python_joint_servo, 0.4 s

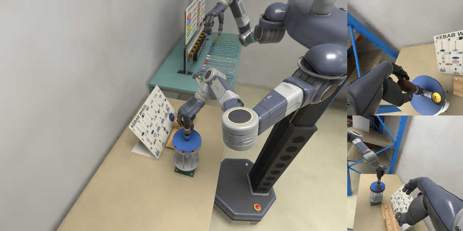R joints 85 67 -34 109 116 -102 -1, 332 -292 1371, 0 42 -91, 79 55 26, 56, tips 15 11 124, 24 82 125, 7 82 126, -10 40 66, -21 39 60. L joints 31 84 -101 109 46 -95 110, 469 123 1127, 0 0 -100, -88 -48 0, 29, tips 15 -24 125, 24 -67 126, 6 -68 126, -10 -40 66, -21 -39 59. Torso joints 781. Base. Camera 474 711 1753, 7 -71 -71, -100 -6 -4
right.servo_j([1.477, 1.169, -0.590, 1.894, 2.029, -1.780, -0.018])
right.gripper.move(0.056)
right.move_thumb(0.015, 0.011, 0.124)
right.move_index(0.024, 0.082, 0.125)
right.move_middle(0.007, 0.082, 0.126)
right.move_ring(-0.010, 0.040, 0.066)
right.move_little(-0.021, 0.039, 0.060)
left.servo_j([0.533, 1.464, -1.756, 1.906, 0.800, -1.654, 1.916])
left.gripper.move(0.029)
left.move_thumb(0.015, -0.024, 0.125)
left.move_index(0.024, -0.067, 0.126)
left.move_middle(0.006, -0.068, 0.126)
left.move_ring(-0.010, -0.040, 0.066)
left.move_little(-0.021, -0.039, 0.059)
torso.move(0.781)
base.move(0.000, 0.000, 0.000)

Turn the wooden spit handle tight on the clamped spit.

right.servo_j([1.476, 1.171, -0.589, 1.895, 2.030, -1.779, -0.016])
right.move_middle(0.007, 0.083, 0.126)
left.servo_j([0.604, 1.500, -1.786, 1.952, 0.783, -1.508, 1.771])
left.gripper.move(0.009)
left.move_thumb(0.018, -0.059, 0.111)
left.move_index(0.022, -0.049, 0.120)
left.move_middle(0.006, -0.051, 0.118)
left.move_ring(-0.010, -0.040, 0.062)
left.move_little(-0.021, -0.039, 0.056)
